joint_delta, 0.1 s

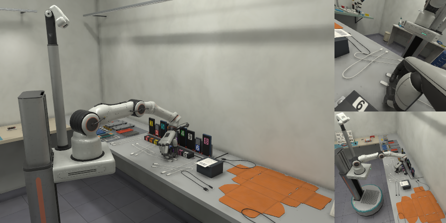R joints -30 82 35 -148 -127 52, 627 227 782, 12 -24 -96, -86 -51 2, 3, tips 24 49 155, 25 85 157, 9 62 106, -14 57 94, -30 56 85. Torso joints 577. Base. Camera -6 -1375 1538, 34 91 -24, 94 -35 -1

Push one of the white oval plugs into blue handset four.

R511502496494498491499t500500500i500500500m500500500r500500500l500500500
